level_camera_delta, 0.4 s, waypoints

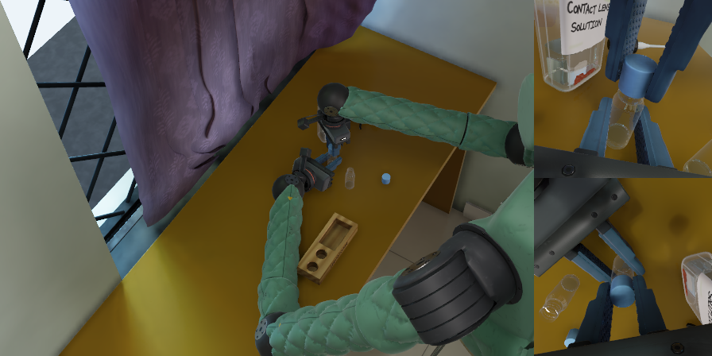R 95 1775 1333, 0 100 0, -40 0 91, 22. L 96 1828 1335, 62 31 72, 76 0 -65, 24. Base. Camera 1860, -4 82 57, 100 5 0

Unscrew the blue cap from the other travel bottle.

R500499500500418500478 L500500499500500500476 B500500500
